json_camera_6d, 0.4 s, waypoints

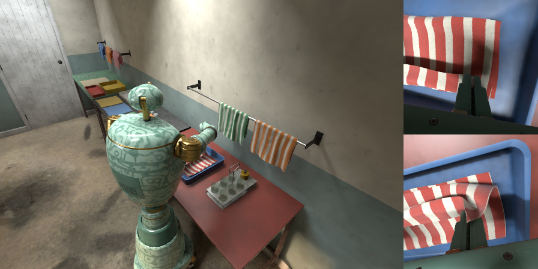R 19 131 1644, -3 91 42, 78 -24 58, 2. L -132 210 1523, 29 77 57, -81 51 -29, 2. Base. Camera 1084, 2 -84 -55
{"right": {"position": [0.019, 0.131, 1.644], "rotation": [-0.628, -0.348, 0.696, 0.777, -0.242, 0.581], "gripper": 0.002}, "left": {"position": [-0.132, 0.210, 1.523], "rotation": [0.514, 0.374, -0.772, -0.808, 0.512, -0.290], "gripper": 0.002}, "base": [0.000, 0.000, 0.000]}

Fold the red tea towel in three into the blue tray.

{"right": {"position": [0.029, 0.145, 1.640], "rotation": [-0.632, -0.312, 0.710, 0.775, -0.244, 0.583], "gripper": 0.000}, "left": {"position": [-0.122, 0.224, 1.519], "rotation": [0.511, 0.333, -0.792, -0.798, 0.526, -0.293], "gripper": 0.000}, "base": [0.000, -0.001, 0.001]}
